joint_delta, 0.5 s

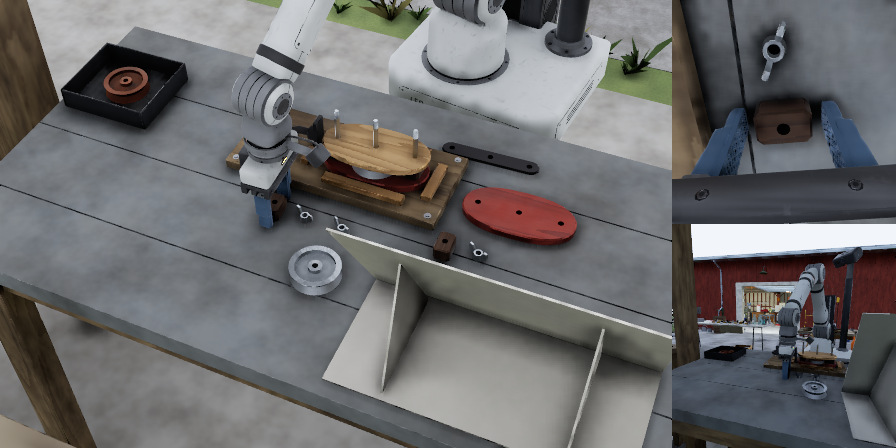R joints 7 31 102 0 48 -106, 593 -66 836, 0 -1 -100, 99 17 0, 56. Torso joints 387. Base. Camera 1413 615 1932, -56 -39 -73, -53 84 -4

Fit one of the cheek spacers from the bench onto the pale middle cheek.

R500501500500500500471 B500500500
